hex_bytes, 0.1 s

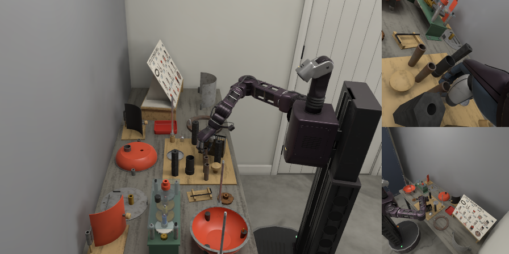R 89 890 1241, 0 100 0, -85 0 -53, 15, tips 13 24 104, 20 51 106, 5 51 105, -8 34 50, -18 33 45. Base. Camera 983, 1 52 85, 100 -3 0

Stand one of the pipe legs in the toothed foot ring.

8007FE7AE800800800FE2800800800800800800800800800800800800800800800800800800
